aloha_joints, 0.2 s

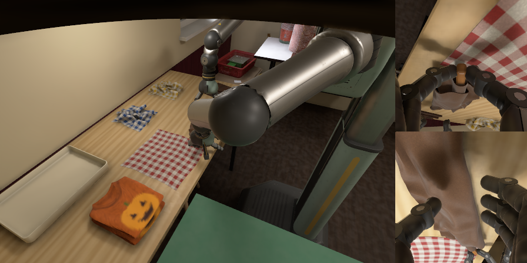R joints 92 12 -118 88 -54 9 -23, 505 4 843, -7 18 -98, -98 -18 4, 45, tips 0 -32 145, 23 30 147, 0 30 147, -23 31 147. L joints 79 66 -117 116 -31 -9 -21, 440 219 806, 20 -42 -89, 87 50 -4, 6, tips 0 13 144, 23 -84 143, 0 -11 145, -23 -87 141. Torso joints 764. Base. Camera 173 842 1446, 32 -70 -64, -91 -42 1
[1.371, 1.147, -2.034, 2.024, -0.547, -0.162, -0.358, 0.05, 0.000, 0.013, 0.144, 0.023, -0.084, 0.143, 0.000, -0.011, 0.145, -0.023, -0.087, 0.141, 1.605, 0.215, -2.052, 1.540, -0.940, 0.157, -0.408, 0.35, 0.000, -0.032, 0.145, 0.023, 0.030, 0.147, 0.000, 0.030, 0.147, -0.023, 0.031, 0.147, 0.764, 0.000, 0.000, 0.000]

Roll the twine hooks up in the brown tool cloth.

[1.368, 1.146, -2.034, 2.021, -0.543, -0.162, -0.360, 0.00, 0.000, -0.003, 0.136, 0.023, -0.090, 0.139, 0.000, 0.013, 0.132, -0.023, -0.090, 0.140, 1.622, 0.122, -2.069, 1.535, -0.939, 0.082, -0.374, 0.36, 0.000, -0.032, 0.145, 0.023, 0.030, 0.147, 0.000, 0.030, 0.147, -0.023, 0.030, 0.147, 0.766, 0.000, 0.000, 0.000]
